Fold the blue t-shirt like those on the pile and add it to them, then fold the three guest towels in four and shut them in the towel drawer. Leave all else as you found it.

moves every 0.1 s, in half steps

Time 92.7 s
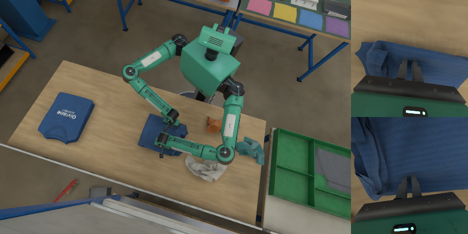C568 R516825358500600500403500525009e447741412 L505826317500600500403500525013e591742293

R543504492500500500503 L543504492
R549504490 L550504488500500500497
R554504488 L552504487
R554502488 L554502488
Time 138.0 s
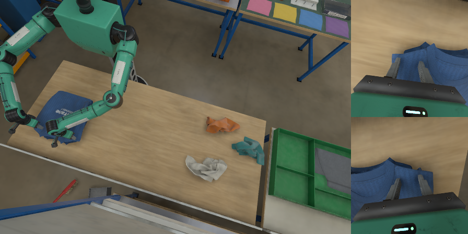C568 R285814340500600500403500525045e255738425 L345816325500600500403500525046e426746369

R501502503 L502504501
hold
hold
R502502501
L504502502
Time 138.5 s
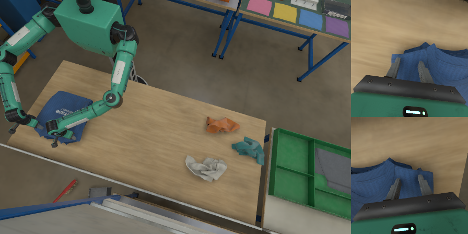C568 R285815340500600500403500525045e255738425 L345816325500600500403500525046e426747369

R501502503
L502504501
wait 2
R502504501
L502502501
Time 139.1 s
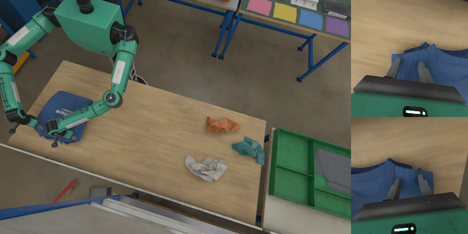C568 R285815340500600500403500525045e255738425 L345816325500600500403500525046e426747369

R501502503
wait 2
R502502501500500500494 L501502503500500500492
R504502502
R506504501499500502492 L496502503500500500495
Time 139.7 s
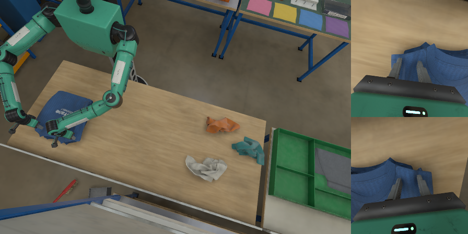C568 R285815340501600500403501525039e255738425 L345816324501600500403501525039e425747369

R506502501 L495502504
R504502500502500501494 L494502506499500502493
R506504501 L493502505
R508502502500500500494 L494502503502500501494
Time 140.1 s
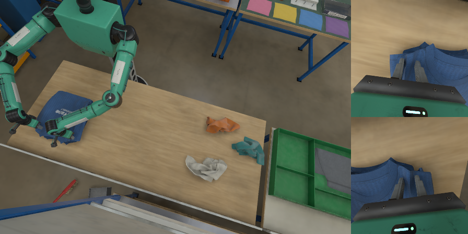C568 R286815340500600500403500525028e256738425 L344816325500600500403501525027e425747370

R509502500 L493502505
R509504500500500500494 L493504505499500502494
R511504501 L494502506
R509504500500500500494 L495502504500500500494
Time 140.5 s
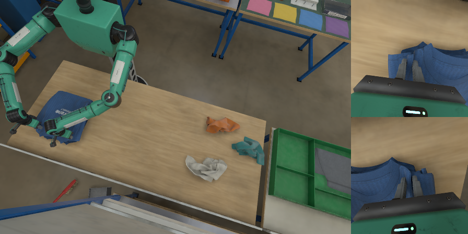C568 R287815340500600500403500525016e256738425 L343816325500600500403500525016e423747370

R510502499 L494504503
R509502500500500500495 L494502503501500503495
R511502501500500500495 L494502506501502503495
R511502501 L495504504
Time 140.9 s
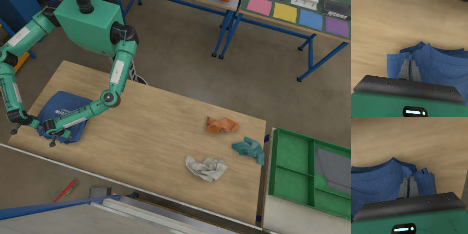C568 R288815339500600500403500525004e257738424 L341816325500600500403500525005e422747370

L496502503500500500500
L498502504
L500502504499500502490
R504504500 L501502503
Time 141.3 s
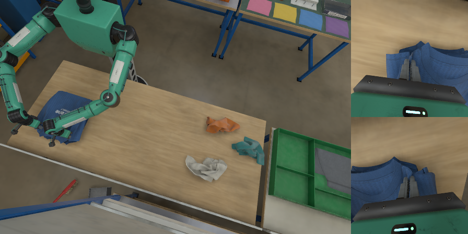C568 R289815339500600500403500525004e257739424 L341816325500600500403500525004e422747370

hold
R504502502
hold
hold
R504494502 L500494504
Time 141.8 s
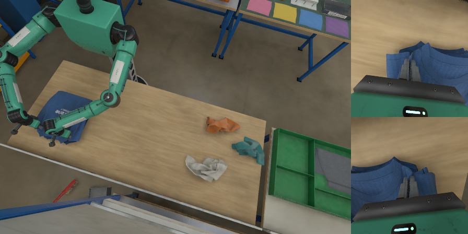C568 R289815339500600500403500525004e257739424 L341816325500600500403500525004e422747370

R504484502499500497500 L500484504501500503500
R505472503 L500472504
R504462505497500496500 L503462504501500503500
R503456506 L503456506500500504500
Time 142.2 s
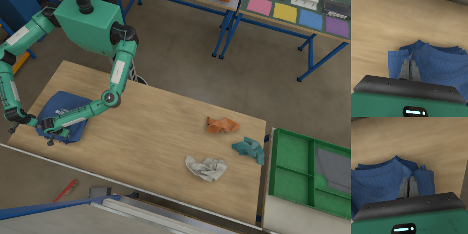C568 R289808340502600499403502525004e255737425 L341810326498600500403498525004e424745369

R502454508500500496500 L504454509502500505500
R505454507498500495500 L504454509502500505500
R503454506498500495500 L505456507502500505500
R504454509499500493500e490480506 L504456509502500508500e513482493
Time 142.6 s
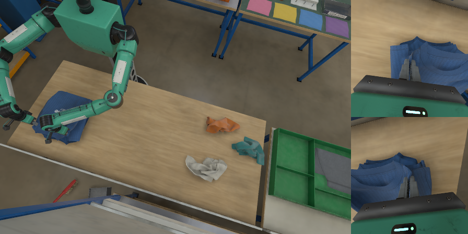C568 R289799341506600498403506525004e252733427 L341800327494600501403494525004e428742368

R505456512498500492500 L505454512502500508500
R504456514498500492500 L506454515502500508500
R506456515499500490500 L505458516502500508500
R506458515498500492500 L506460515502500508500
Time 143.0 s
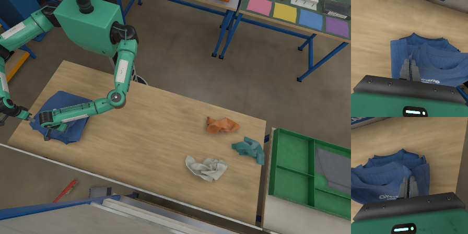C568 R290790343512599497404512525004e248730430 L342792330489599503404488525004e434739366

R506464515499500493500 L505464516502500508500
R504470514499500493500 L504470514503500506500
R503478511 L504478509502500505500
R503488506499500497500 L503488506
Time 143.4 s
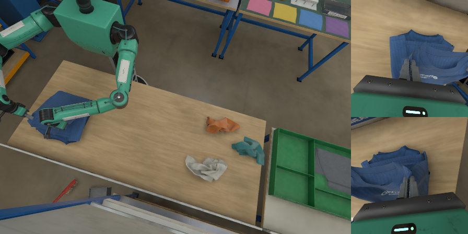C568 R291784346516599496405517525004e245728433 L342786332484599504405483525004e437738366

hold
hold
hold
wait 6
R506490506 L502490505501500503500
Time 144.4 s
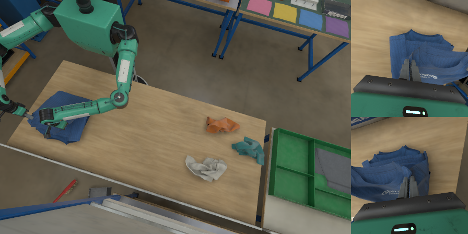C568 R291784346517598496405518525004e245728434 L342785332483599504405483525004e438738366

R513482509499500497500 L502482513502500505500
R518472512498500492500 L502472517502500508500
R524466515497500489500 L501466523503500511500
R529462518496500486500e491490509 L499464527504500514500
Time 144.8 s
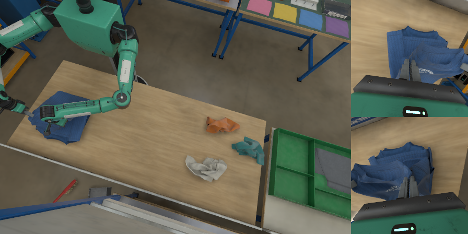C568 R295778348523597494406524525004e244728435 L342779336477597506406476524004e441738366

R533462518497500485500e493494510 L499462527505500516500e519502499
R534466516496500482500e494504511 L497466526506500519500e522502501
R535472512495500479500 L494472524505500521500
R531486505494500478500 L490486518506500522500
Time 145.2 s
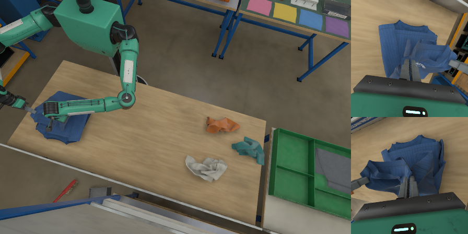C568 R301772351534593491410535524004e241727439 L341773341466594508409465523004e446739366

R529498497494500478500 L486498509506502522500
R524518490494500481500 L485518499506502519500
R518532483497500485500 L487534491505500516500
R515540481498500487500 L488540489503500515500
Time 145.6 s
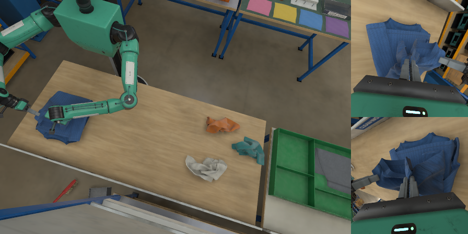C568 R306777348548587488416550522004e242733439 L337778340452587513416450522004e448746368

R510542482497500489500 L489540487502498513500
R504542484495500488500 L489542487502498513500
R501540485495500488500 L489540487502500513500
R497542485497500489500 L490540485503500511500
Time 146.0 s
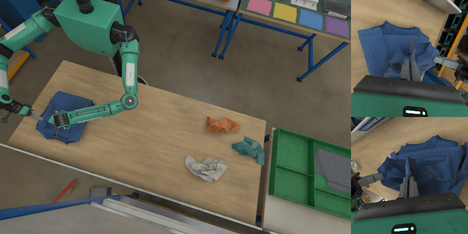C568 R307785345555582486420557521004e244740439 L335786337445582514420443521004e448753370

R493540483498500492500e514524491 L491540484501500510500
R488540484498500492500e513522493 L488540484501500510500
R484538487498500492500e514526496 L490538485501500510500
R482538490498500492500e514526496 L495536484501500510500
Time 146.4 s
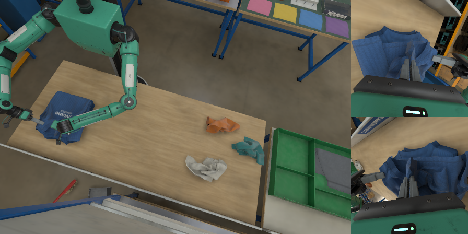C568 R304795340561578485425563519004e246746438 L332797333439578516425437520004e445759373

R480538491498500492500 L501538485502500508500
R474534493497502494500 L509534484501500507500
R470532497497502494500 L517532486501500507500
R468530501498500495500 L522530485501498507500e506512506
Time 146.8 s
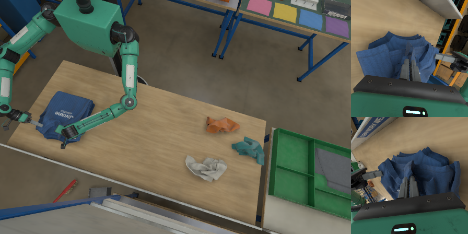C568 R298802339565574483428567519004e247751439 L334804330436575517428434519004e445763375

R468530501498500495500 L524530486501498507500
R470528500 L525528488502500505500
R474526502497500496500 L525526488502500505500
R480520503 L521518491502500505500
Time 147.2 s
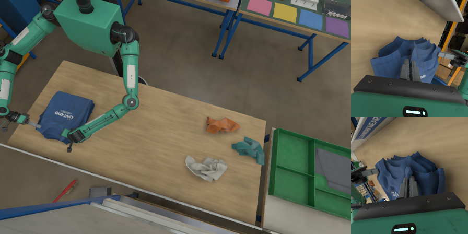C568 R291810339568571482431570518004e248754440 L339811326432571517431430518004e447766376

R485514503499500497500 L516514495
L510506499
L504500500
R501498503
R501498503
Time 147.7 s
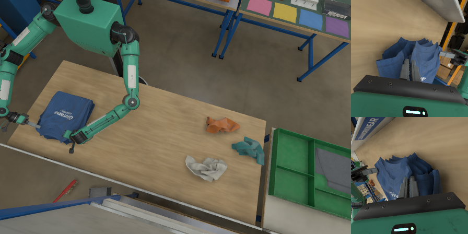C568 R289811339568571482432571518004e249755440 L341813326432571518431430518004e448767377

hold
hold
hold
R504496502 L501496503
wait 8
R495498502 L505498498
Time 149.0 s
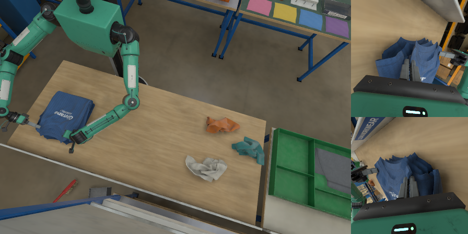C568 R289811339568571482431571518004e249755440 L340812326432571518431430518004e448767377

R490498501 L509498496
R490498501 L509498496
R492498502500500500518 L508498498499500502518
hold
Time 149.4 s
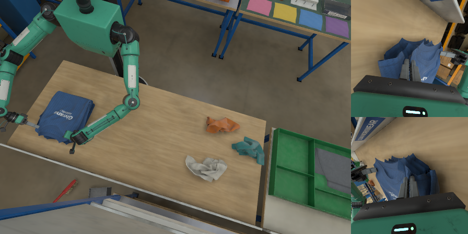C568 R287811339568571482432571518008e249755440 L342813324432571518431429518013e449767377

R499498502 L504498502
hold
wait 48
R501496503 L504496502
R494486503500500504500 L510486499500500496500
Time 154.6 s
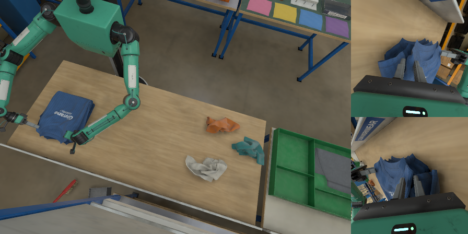C568 R286811339568571482432571518022e249755440 L342812324431571518432429518022e449767377

R485474506502500508500 L518476496499500490500
R476462510504500514500 L527462496496500486500
R468452512506500519504e482456499 L536454497494500481504
R466446513506500523500e481448497 L540448494493500476500
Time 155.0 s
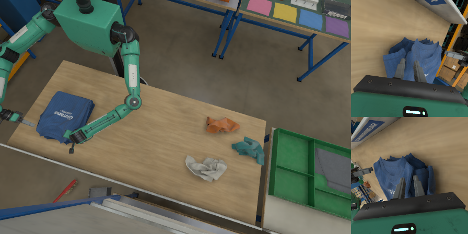C568 R281804340561578484425563520026e245749441 L347805323439578516425437519025e453761374

R466446516507500529504 L539448499492500473505
R468448521509500530500 L539448503493500471500
R470450527507500529505 L539450508493500471504
R472452530507500529500 L541452513493500471500
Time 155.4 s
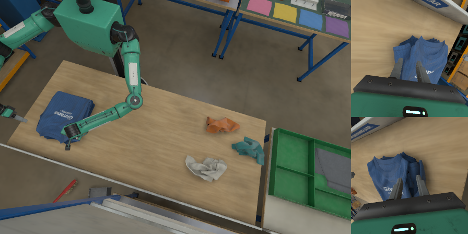C568 R274793344543590488413544523035e240738443 L356795323457590511413456522034e456751370

R475454534509500530503 L538454518493500471504
R481458535508498527500 L534460521493500471500e500454487
R484464534507500524500 L533466523494500474500
R488472530506500519500 L525472521495500479500
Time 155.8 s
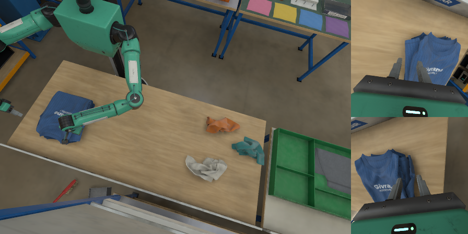C568 R269785352523597493406524525038e237730446 L363786327477597505406476524038e458741368

R492480523504500514500 L518480517497502485500
R498490512502500508500 L510490510
R500496504503500504503
R504498502
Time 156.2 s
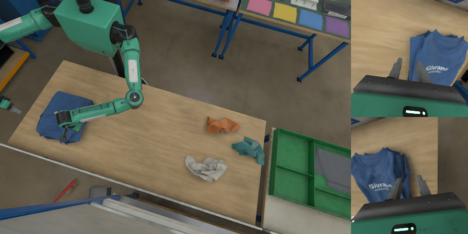C568 R267782355517599495405517525041e236728447 L366784329483599504405483525038e458739367

hold
hold
hold
R508498498497492501500 L495498502500506500500
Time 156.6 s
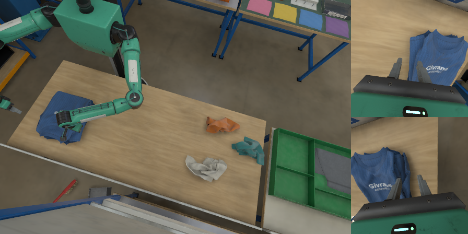C568 R268782354517599496405517525041e236728447 L365784329483599504405483526038e458739367

R515498492499484502500 L486498501498514499500
R521498486499478502500 L478498499496522498500
R525498484498474504500e519496469 L474500497496528498500
R529500484498468504500e522492464 L470500497496532498500
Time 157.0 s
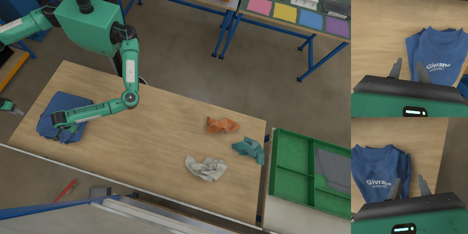C568 R271782352516599497402516510041e238727443 L361784328485599505410484540038e452738366

R530500482498466504500e524496463 L469502499496534498500
R530502482497464505500e525504466 L470502500496534498500
R529504484497464505500e525504466 L471504498496534498500
R526506485498464504500 L473504499495536497500
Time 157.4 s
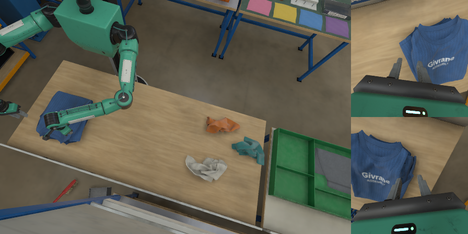C568 R278784347513599500403513480041e243727436 L353785327489599507425487565038e444737365

R525504484498466504500 L473506499495536497500
R525506487497466505500 L475508500496536498500e461490501
R525508488495464504500 L478508499496534498500
R522510489496464503500 L479508500494534499500
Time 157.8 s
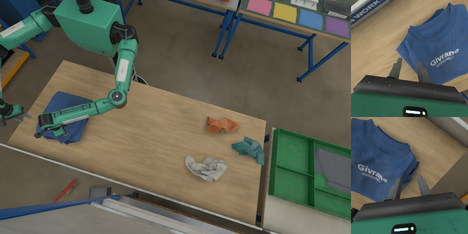C568 R283786344510599501412510454041e247727431 L347787327492600506445491583038e436735365

R519512490498466504497 L481510501494536499500
R519510490497466505500 L482512499496536498500
R518510492497464505500 L483512498496534498500
R515512492497464505500 L487512500496534498500
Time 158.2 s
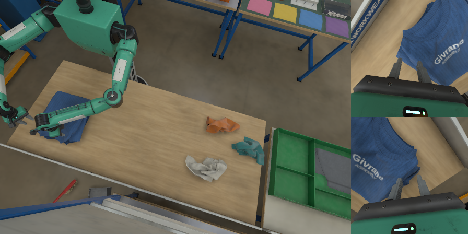C568 R287789341507600502427506432038e251729428 L343790326495600505469494595038e430735366

R513514493498466504500 L488514501495534497500
R515516494498466504500 L488516501495534497500
R512516495497466505500 L490516501496536498500
R509518496497464505500 L493518501496536500500
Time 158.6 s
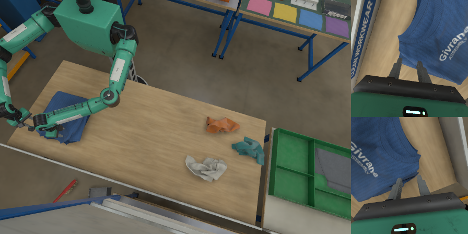C568 R289793339503600501447503415038e253730425 L340794326498600503496497600038e425736367

R508518498498464504500e514502487 L496520500494534499500
R507520499498464504500 L497520501495534497500e482502504
R504522500496468503500 L498522504496534498500e483500502
R504534502496476503500 L499532502498524499500
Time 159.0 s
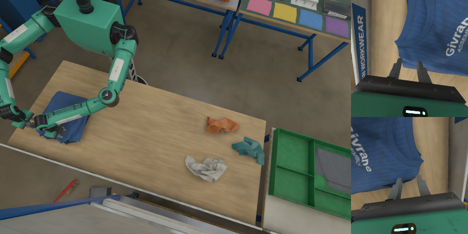C568 R290798339501600500471501404038e255731424 L339799326500600501521500598038e423736367

R504544502499486502500 L502546501498514499500
R502550501499494502500 L502552501
R502550501 L504552502
R502542501 L504540502
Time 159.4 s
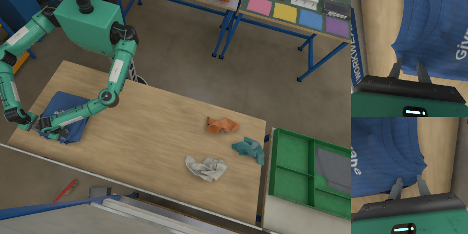C568 R290809339500600500475500403038e256736424 L339811326500600500525500597038e421742369

R503530504 L501528503
R503514504 L502514501
hold
hold
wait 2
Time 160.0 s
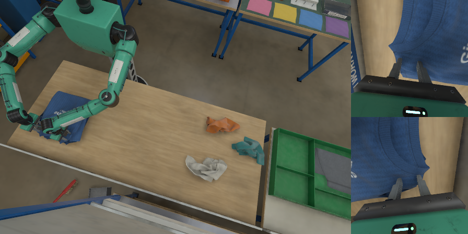C568 R290812339500600500475500403038e257738424 L339814326500600500525500597038e421744370

R502500501
R502502501 L501500503
R501502503 L501502503
R501502503 L504504502
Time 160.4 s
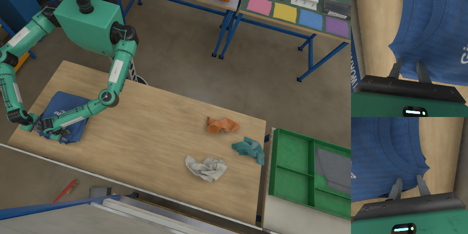C568 R290813339500600500475500403038e257739424 L339814326500600500525500597038e420744370

R501504503 L504504502
R502504501 L504504502
hold
R502502501 L502502501
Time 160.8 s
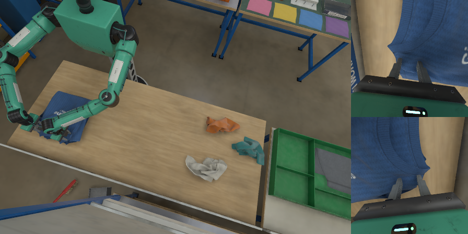C568 R290813339500600500475500403038e257739424 L339815326500600500525500597038e421745370

L502502501
hold
L502502501
hold
hold
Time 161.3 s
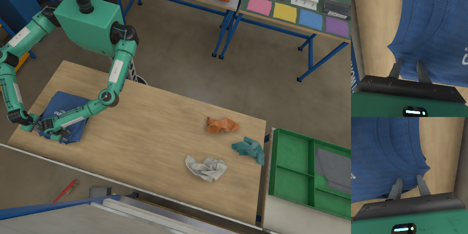C568 R290813339500600500475500403038e258739424 L339815326500600500525500597038e420745370

R504502502500500500493 L504500502500500500493
R503502504 L504502502
R502502505500500500495 L504502505500500500494
R502502505
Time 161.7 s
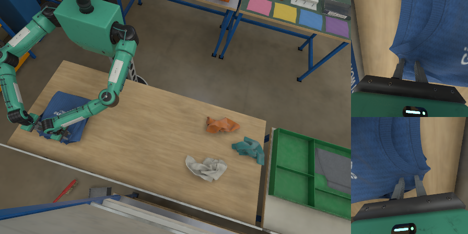C568 R290814339500600500475500403026e257739424 L339816327500600500525500597026e420745370

R503502506499500502495 L504502505499500502495
R503502506 L504502505
R503502506500500500494 L505502507500500500493
R503502506
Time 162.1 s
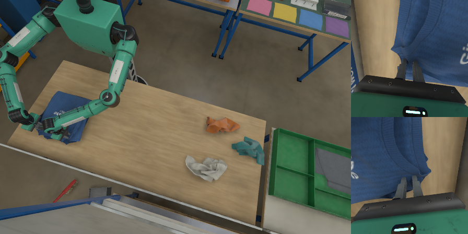C568 R290814340500600500475500403016e257739424 L339815327500600500525500597016e421745370

R503502506500500500495 L505504507500500500494
R503502506 L505502507
R503502506500500500495 L505502507501500498495
R504502509500500500495 L505502507501500498495
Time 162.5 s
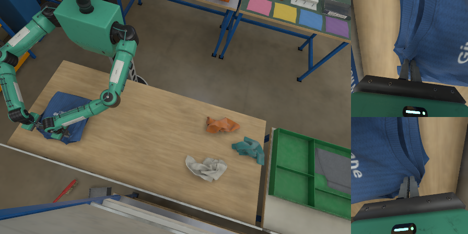C568 R290814341500600500475500403004e256739425 L339815328500600500525500597006e422745370

R502502508 L504504509
R503502506 L505502507
hold
hold
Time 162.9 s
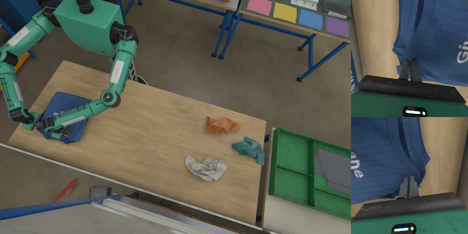C568 R291814341500600500475500403004e256739425 L340815329500600499525501597006e423745370

hold
R503504504
hold
R503502504
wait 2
R503494506 L504496505
R502486508499500502500 L505486507
R502474508497500501500 L504472509499500502500
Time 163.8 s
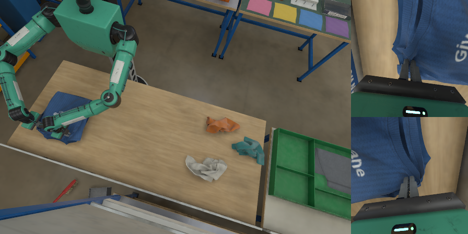C568 R291812342500600500475499403003e255739426 L340814329500600500525500597006e423745369

R502462508 L504460509497500501490
R504454509497500501500 L504456509
R505454507 L504458509
R503456506 L505458507497500501500
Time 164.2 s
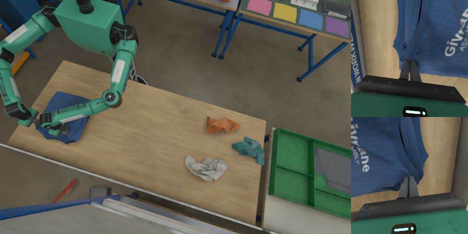C568 R291803344499600498475498403003e252735428 L340805331500600498525502597005e426741368

R503460506497500501500 L505458507
R503466506 L505466507
R503476506 L503476506
R503488504 L503488504
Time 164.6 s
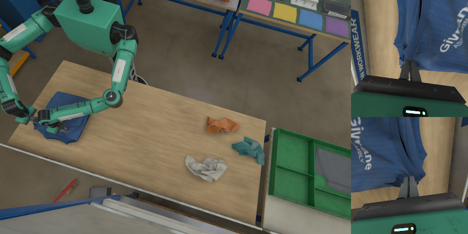C568 R291797345499600496475496403003e250733429 L341798332499600497526503597005e428739367

L502496501497500501500
L502498501
hold
hold
hold
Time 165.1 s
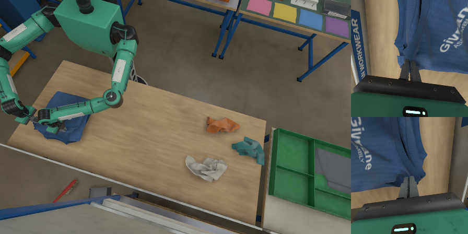C568 R291797344499600497475497403003e250732429 L341798332499600496526504597005e428738367

R502484508 L503486506
R504468514497500501500e495484502 L505470512
R506452519e490476506 L507454520497498501500
R507444524497500501500e489476508 L508444527
